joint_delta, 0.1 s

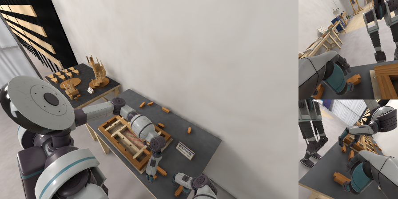R joints 109 88 -115 109 123 -53 -87, 465 -448 842, 0 1 -100, 6 100 1, 33, tips 21 31 153, 34 84 154, 9 84 154. L joints 96 4 -99 97 106 -65 -69, 398 -256 841, 1 0 -100, 90 44 1, 33, tips 21 -31 153, 34 -85 155, 9 -85 154. Torso joints 481. Base. Camera 135 -567 1848, 53 57 -63, 69 -72 -6

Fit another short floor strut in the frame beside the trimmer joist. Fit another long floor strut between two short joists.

R487490496490506513488501t500500500m500499500 L491499496493494502494501t500500500m500500500 B500500500
